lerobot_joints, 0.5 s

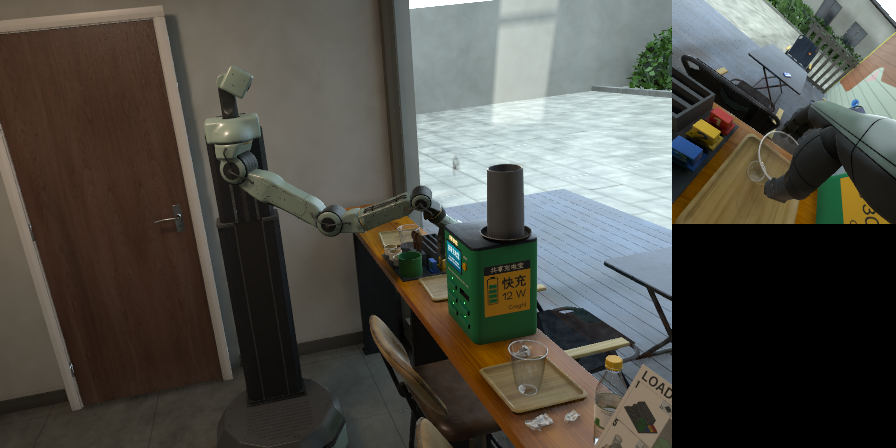R joints -61 53 57 17 -77 -28, 388 721 124, 0 0 -100, 0 100 0, 77, tips 19 9 149, 31 105 150, 8 106 150, -14 49 72. Torso joints 672. Base. Camera 2159 26 881, -94 14 -31, 18 98 -11
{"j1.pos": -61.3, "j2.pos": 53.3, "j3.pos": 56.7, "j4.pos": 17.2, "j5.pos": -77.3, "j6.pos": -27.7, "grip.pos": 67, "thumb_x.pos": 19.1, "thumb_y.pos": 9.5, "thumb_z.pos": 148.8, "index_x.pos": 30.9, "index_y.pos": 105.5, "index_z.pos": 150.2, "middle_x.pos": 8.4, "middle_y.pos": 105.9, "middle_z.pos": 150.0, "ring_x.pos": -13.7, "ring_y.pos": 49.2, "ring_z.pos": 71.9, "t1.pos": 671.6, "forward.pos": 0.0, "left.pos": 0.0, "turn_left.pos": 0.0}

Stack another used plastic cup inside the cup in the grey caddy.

{"j1.pos": -61.9, "j2.pos": 54.9, "j3.pos": 61.7, "j4.pos": 16.5, "j5.pos": -83.5, "j6.pos": -25.2, "grip.pos": 54, "thumb_x.pos": 19.6, "thumb_y.pos": 15.9, "thumb_z.pos": 148.8, "index_x.pos": 30.9, "index_y.pos": 102.4, "index_z.pos": 150.2, "middle_x.pos": 8.4, "middle_y.pos": 103.4, "middle_z.pos": 150.0, "ring_x.pos": -13.7, "ring_y.pos": 50.7, "ring_z.pos": 67.9, "t1.pos": 671.5, "forward.pos": 0.0, "left.pos": 0.0, "turn_left.pos": 0.0}
